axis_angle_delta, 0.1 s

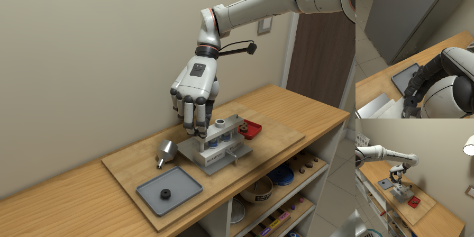R 556 80 148, -1 0 -100, -43 90 0, 17, tips 21 45 176, 34 83 178, 9 84 178, -14 57 90, -30 56 81. Base. Camera 63 507 577, 70 -49 -52, -59 -81 -4

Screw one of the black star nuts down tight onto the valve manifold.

position: 0.0 0.0 0.0; rotation: -0.01 -0.02 -1.00 21.0; gripper: 0.2; thumb: 0.1 1.4 -0.4; index: -0.2 -0.6 -0.2; middle: 0.0 -0.7 -0.2; ring: 0.0 0.0 -0.4; little: 0.1 0.1 -0.4
base: 0.0 0.0 0.0
